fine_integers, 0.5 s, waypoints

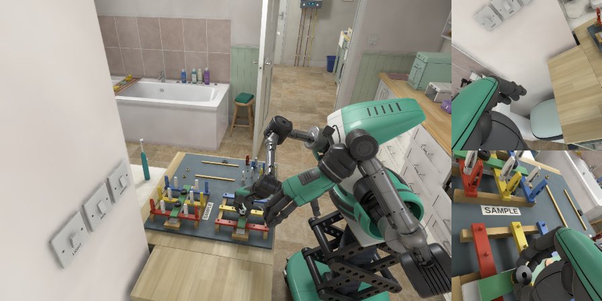R 533 41 75, 1 1 -100, 49 -87 0, 20, tips 14 27 125, 25 62 126, 6 63 125, -10 43 56, -22 42 51. L 471 347 365, 0 0 -100, -100 0 0, 96, tips 15 12 123, 21 -106 124, 4 -106 125, -13 -107 122, -28 -104 102. Base. Camera 671 795 831, -8 -84 -53, -100 9 1
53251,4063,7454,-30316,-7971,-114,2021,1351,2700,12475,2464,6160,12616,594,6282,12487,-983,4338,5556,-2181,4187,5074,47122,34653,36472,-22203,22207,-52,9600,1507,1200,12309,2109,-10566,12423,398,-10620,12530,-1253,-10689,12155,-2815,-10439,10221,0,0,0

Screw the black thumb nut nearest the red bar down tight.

53212,4176,7518,-29571,-10594,-18,3267,1449,2052,12482,2396,7286,12526,594,7095,12514,-983,4138,5756,-2181,4087,5274,47143,34580,36497,-22216,22210,8,9600,1507,1200,12309,2109,-10566,12423,398,-10620,12530,-1253,-10689,12154,-2815,-10439,10221,-28,41,2
